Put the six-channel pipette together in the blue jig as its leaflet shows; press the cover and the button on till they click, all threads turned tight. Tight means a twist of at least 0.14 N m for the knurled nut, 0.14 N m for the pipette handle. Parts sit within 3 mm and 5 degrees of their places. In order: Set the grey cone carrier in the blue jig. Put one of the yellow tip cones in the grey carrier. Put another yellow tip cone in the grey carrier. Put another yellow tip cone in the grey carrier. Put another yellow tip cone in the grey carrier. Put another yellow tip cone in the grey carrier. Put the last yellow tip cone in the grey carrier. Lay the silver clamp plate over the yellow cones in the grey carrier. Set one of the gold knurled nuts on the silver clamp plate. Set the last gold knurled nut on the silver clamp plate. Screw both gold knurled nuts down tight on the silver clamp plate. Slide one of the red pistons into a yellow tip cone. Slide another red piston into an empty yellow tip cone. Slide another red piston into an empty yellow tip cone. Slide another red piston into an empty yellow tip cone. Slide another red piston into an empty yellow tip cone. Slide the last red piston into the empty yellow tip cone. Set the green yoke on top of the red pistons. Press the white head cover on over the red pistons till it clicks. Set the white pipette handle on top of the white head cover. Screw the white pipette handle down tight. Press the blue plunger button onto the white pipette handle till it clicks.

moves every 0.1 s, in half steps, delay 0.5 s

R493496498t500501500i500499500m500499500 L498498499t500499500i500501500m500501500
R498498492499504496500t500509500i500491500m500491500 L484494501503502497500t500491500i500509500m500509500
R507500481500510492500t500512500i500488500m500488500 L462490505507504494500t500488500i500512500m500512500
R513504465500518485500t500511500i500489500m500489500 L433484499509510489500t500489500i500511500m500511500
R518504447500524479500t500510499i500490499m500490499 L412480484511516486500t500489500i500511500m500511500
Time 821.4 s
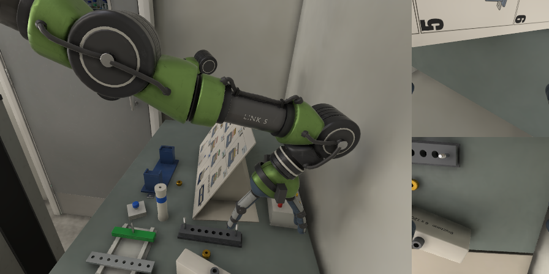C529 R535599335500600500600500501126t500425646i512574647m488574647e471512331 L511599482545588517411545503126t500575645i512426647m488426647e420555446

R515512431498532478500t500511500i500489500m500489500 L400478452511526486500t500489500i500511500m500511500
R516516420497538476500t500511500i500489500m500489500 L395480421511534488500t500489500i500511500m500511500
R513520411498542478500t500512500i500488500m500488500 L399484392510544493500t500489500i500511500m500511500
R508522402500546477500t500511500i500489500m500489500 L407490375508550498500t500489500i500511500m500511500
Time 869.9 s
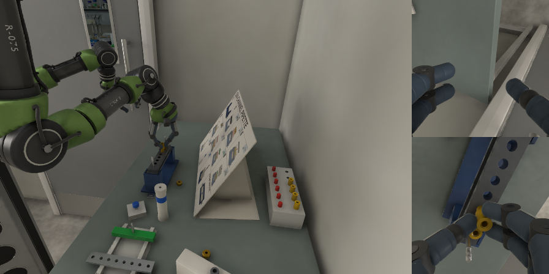C529 R465604427491600498407491465004t500489645i512510647m488511647e418556344 L422592486551585514415548521050t500534646i512467647m488467647e335553432

Rt500502500i500498499m500498499
Rt500501500i500499500m500500501
Rt500498500i500502500m500502500
R501496498t500497500i500503500m500503500
R501492498t500496500i500505500m500504500
R500486500t500495500i500507500m500506500
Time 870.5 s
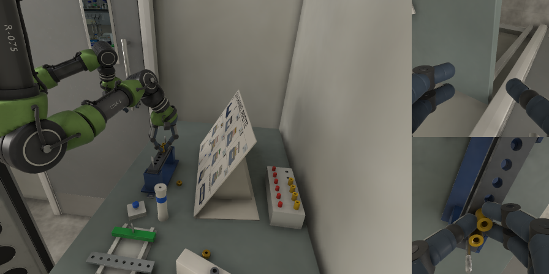C529 R465606427491600498407491465004t500489645i512510647m488511647e418556344 L422592486551585514415548521050t500534646i512467647m488467647e335553432

R498472499i500505500m500503500
R501456498m500502499
R514436496500502500500
R534422493500506500500
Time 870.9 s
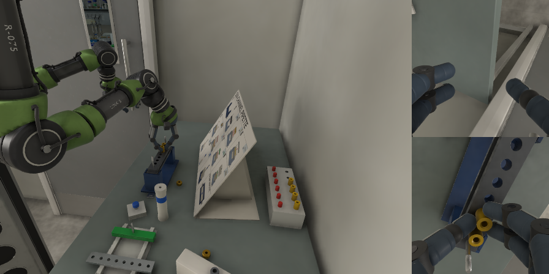C529 R465606427491600498407491465008t500487646i512511647m488513647e418556344 L422592486551585514415548521050t500534646i512467647m488467647e335553432

R564406487500514500500
R590396481499524502500i500499500
R615390475499532502500
R627390471499540502500
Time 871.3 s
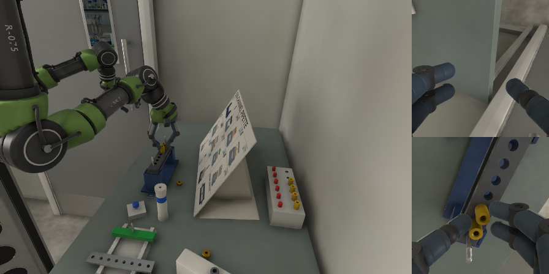C529 R465602427491600498407491465017t500482646i512517647m488517647e418556344 L422592486551585514415548521050t500534646i512467647m488467647e335553432

R637396466499544502500
R642404463497550501500
R647412461497554501500
R651420458497556501500
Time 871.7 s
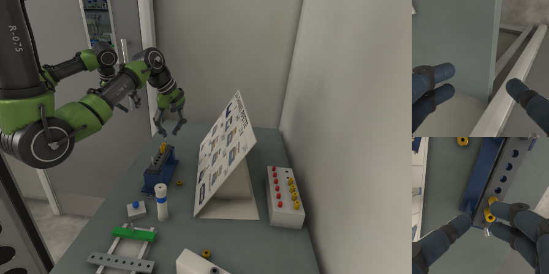C529 R474588425490600499405491471018t500482646i512518647m488517646e420556350 L422592485551585514415548521050t500534646i512467647m488467647e335553432

R654432455498560499500
R657446452496564499500
R660464449497570497500
R659484446495574496500
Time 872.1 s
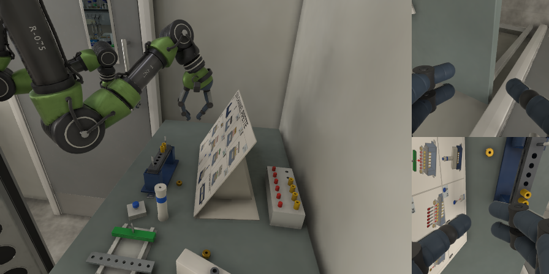C529 R496571420489599502401489494018t500482646i512517647m488517646e432556365 L422592486551585514415548521050t500534646i512467647m488467647e335553432

R648512447496574494500
R633538448496572492500
R614572449497566490500
R598600452496560488500
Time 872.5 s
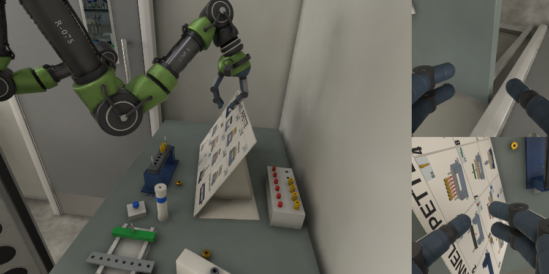C529 R521559413489599504405488528018t500482646i512517647m488517646e452550375 L422592486551585514415548521050t500534646i512467647m488467647e335553432

R579628456496552488500
R564646457498542489500
R549652462499528491500
R540646465498518493500
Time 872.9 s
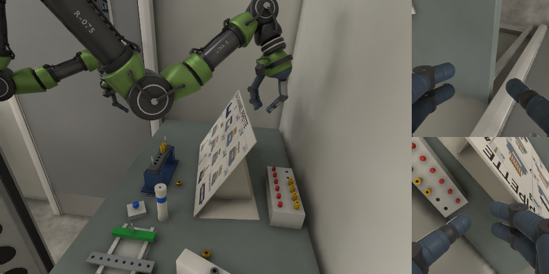C529 R547560405492600506424490565018t500482646i512517647m488517646e469542378 L422592485551585514415548521050t500534646i512467647m488467647e335553432

R531620473
R522590480
R510554489
hold
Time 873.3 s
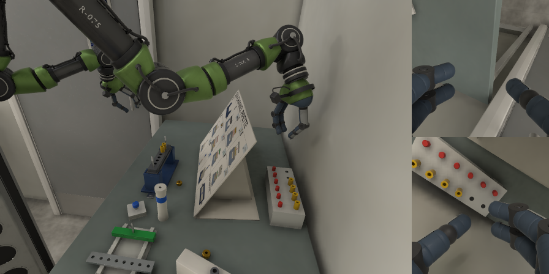C529 R562578397499600506448495585018t500482646i512517647m488517646e475538377 L422592485551585514415548521050t500534646i512467647m488467647e335553432

hold
hold
hold
hold
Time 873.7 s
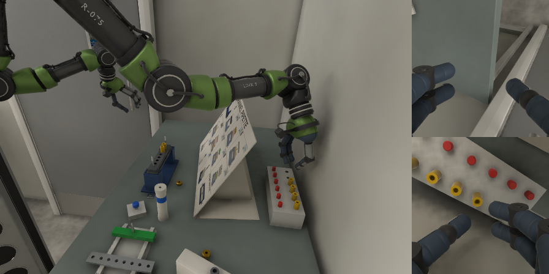C529 R569599392502600505455497589018t500482646i512517647m488517646e479536376 L423592485551585514415548521050t500534646i512467647m488467647e335553432

hold
hold
hold
R497498501
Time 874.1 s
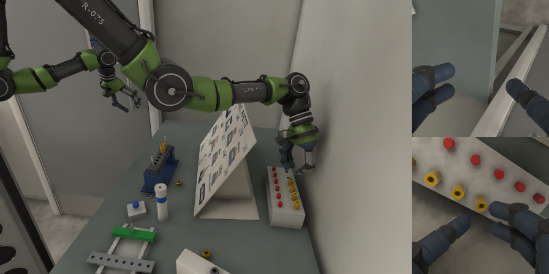C529 R570602391503600505455497589018t500482646i512517647m488517646e479536375 L422592485551585514415548521050t500534646i512467647m488467647e335553432

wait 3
R500522500503500499500
R501544498
R501560498
R501560498
R498542499
hold
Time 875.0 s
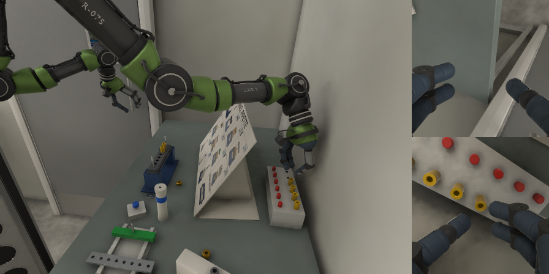C529 R570602391503600505455497589018t500482646i512517647m488517646e479536376 L422592485551585514415548521050t500534646i512467647m488467647e335553432

R498504499501498498500
hold
R496498499
hold
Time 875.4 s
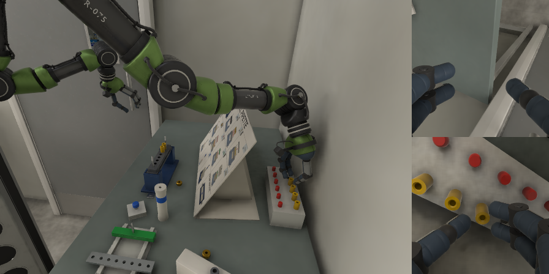C529 R570612391503600506455496589018t500482646i512517647m488517646e481534376 L422592485551585514415548521050t500534646i512467647m488467647e335553432

hold
R498498499500502500500t500506499i500494499m500495500
R498496499
Rt500506500i500494500
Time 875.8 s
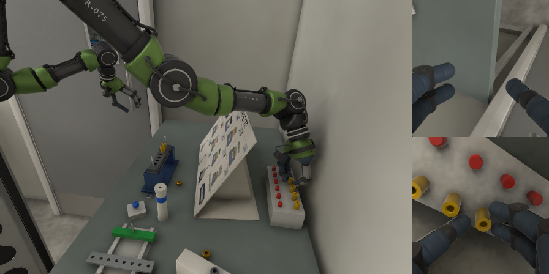C529 R570614391503600506454496589018t500482646i512517647m488517646e482534376 L422592485551585514415548521050t500534646i512467647m488467647e335553432

Rt500505500i500495500m500495500
Rt500504500i500496500m500495500
Rt500501500i500499500m500499500
Rt500504498i500498499m500498499
hold
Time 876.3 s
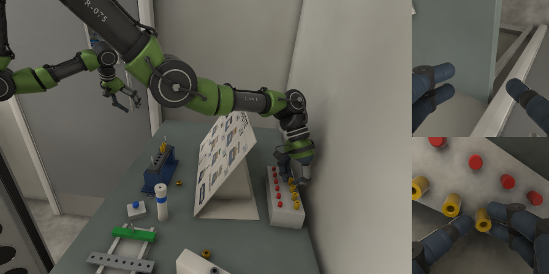C529 R570614391503600506454496589011t500486645i512513646m488515647e482534376 L422592485551585514415548521050t500534646i512467647m488467647e335553432

Rt500505498i500496498m500496498
Ri500496499
R497486501
R496464501
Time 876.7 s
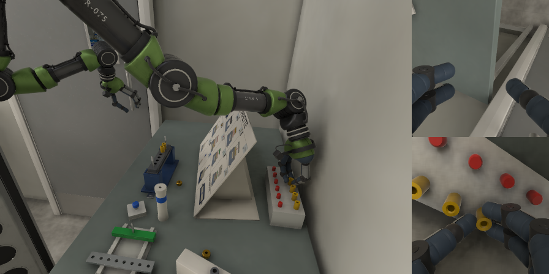C529 R570613391503600506455496589006t500488646i512510647m488512647e482534376 L422592485551585514415548521050t500534646i512467647m488467647e335553432

R496432501
R496400501
R490374509
R481352523501498498500
